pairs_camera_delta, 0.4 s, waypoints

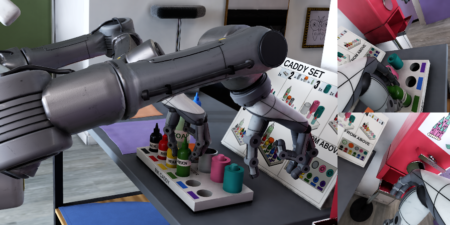R 180 96 848, -6 95 31, 98 0 20, 56, tips 13 15 134, 25 86 135, 7 87 135, -11 44 71. L 38 93 1154, -6 95 31, -95 -15 28, 25, tips 15 -29 134, 26 -70 135, 7 -70 135, -11 -46 60. Base. Camera 525, 6 -95 -31

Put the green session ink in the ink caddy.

R: position x=+0 y=+0 z=+0 grip=+1 thumb thumb_x=+0 thumb_y=+0 thumb_z=+0 index index_x=+0 index_y=+0 index_z=+0 ring ring_x=+0 ring_y=+0 ring_z=+0 | L: position x=+0 y=+14 z=+4 grip=-15 thumb thumb_x=+2 thumb_y=-17 thumb_z=-5 index index_x=-2 index_y=+9 index_z=-3 middle middle_x=+0 middle_y=+8 middle_z=-3 ring ring_x=+0 ring_y=+0 ring_z=+0
